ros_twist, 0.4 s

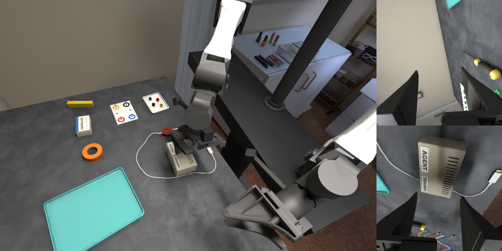R 383 101 84, 13 35 -93, -99 -2 -15, 75. L 402 336 193, 95 13 -30, -31 9 -95, 75. Camera 569 392 601, -33 -56 -76, -92 37 13

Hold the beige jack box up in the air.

right_twist: {linear: {x: 0.003, y: 0.004, z: -0.007}, angular: {x: 0.01, y: -0.01, z: -0.02}}
right_gripper: {position: 0.075}
left_twist: {linear: {x: 0.001, y: 0.000, z: 0.003}, angular: {x: 0.00, y: -0.02, z: 0.00}}
left_gripper: {position: 0.075}
